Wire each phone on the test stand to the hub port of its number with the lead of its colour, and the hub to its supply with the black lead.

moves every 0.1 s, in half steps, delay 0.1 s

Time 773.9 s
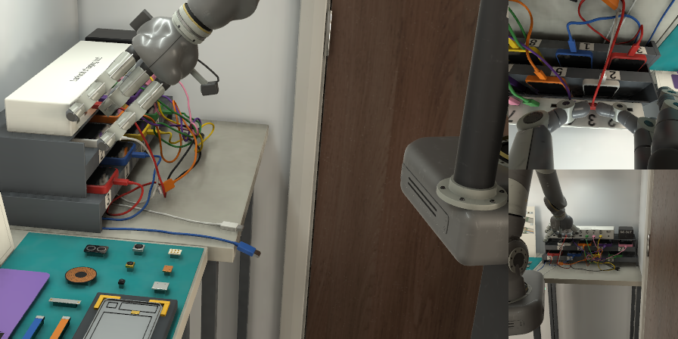C523 R450604549431572507491501400009t500483658i530610668m500514660r470611668e575493537

Ri500492505r500492505
Ri500492505r500492505
Ri500493504
Rt500512493i500497502m500481489r500494503
R491500501t500504498i500502499m500493497r500498501
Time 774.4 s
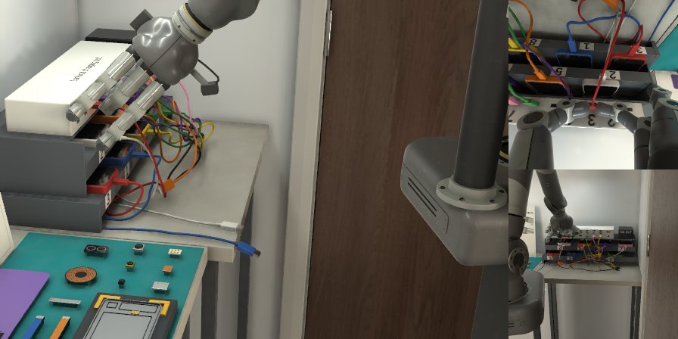C523 R450604549431572506491501400008t500483658i530600675m500514660r470609669e575493538

R500500500t500499500i500504497m500501500r500501500
R501500502t500498500m500502500r500501500
R503500501t500496500m500504500
R506494499t500495500m500505500r500499500
R509486499501502497500i500501500r500499500
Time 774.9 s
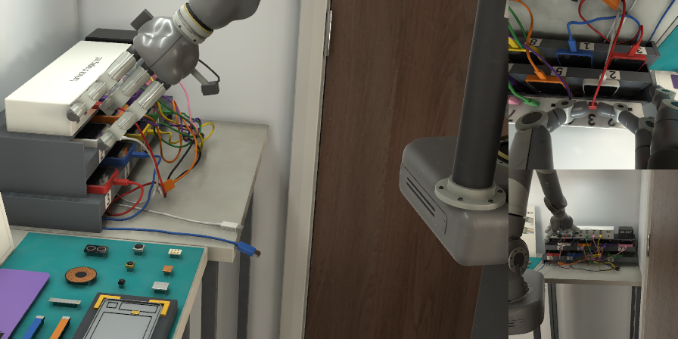C523 R451603549431572506492501400015t500479658i530603672m500517660r470610669e576492537

R513478499501504487500t500498500i500508496r500505496
R519474497502504473500i500512492r500510492
R532470499500502462500t500501500i500515489r500512491
R547468499498500456500i500512490r500510492
R571482500493494459500i500509493
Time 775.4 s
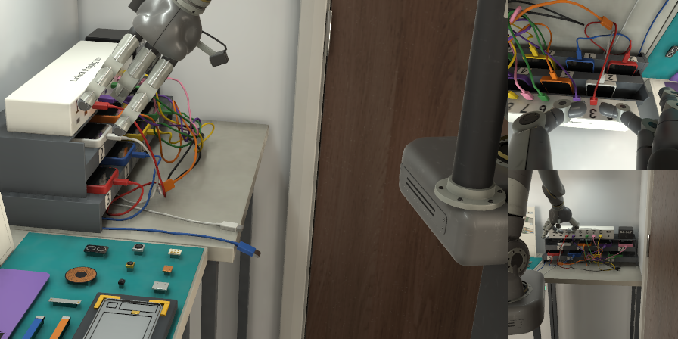C523 R459596549451587509490504401018t500478658i530619662m500519660r470621660e580491539

R591502502484486467500i500506496r500503497
R602526509482482471500r500502498e530492510
R601544514486480474500i500501499
R590556512492478479500
R577562513495480484500i500502498
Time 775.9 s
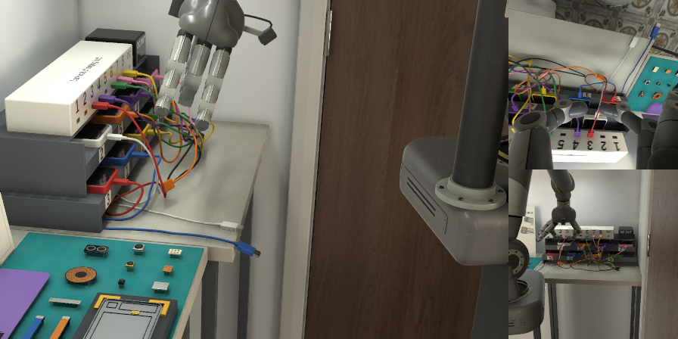C523 R484604551474596493507495400018t500478658i530622659m500519660r470624657e588489541

R557562512497482488500
R536562508500482493500
R520554506501484497500
R514542503499488498500
R508524502
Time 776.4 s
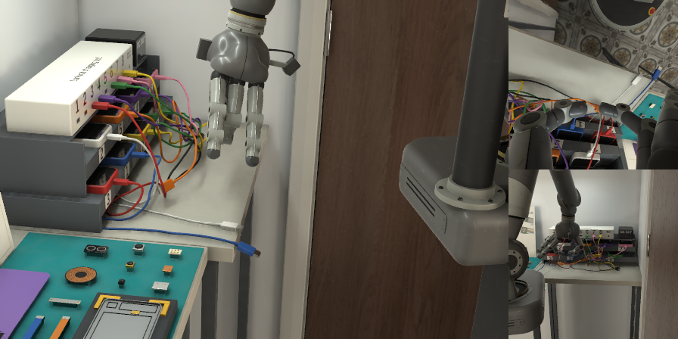C523 R494619553481598489522493403018t500478658i530623659m500519660r470624657e585492548

hold
hold
hold
hold
R506488499499524498500
